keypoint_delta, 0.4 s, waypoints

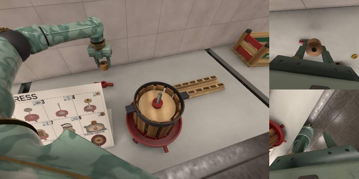R 435 328 75, 0 100 0, 90 0 -44, 60. L -175 451 531, 0 100 1, 100 0 0, 50. Base. Head 25 52. Camera 1433, 0 79 62, 100 0 0

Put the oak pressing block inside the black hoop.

R500500500 L586387449490501497510500499 B500500500 E499500
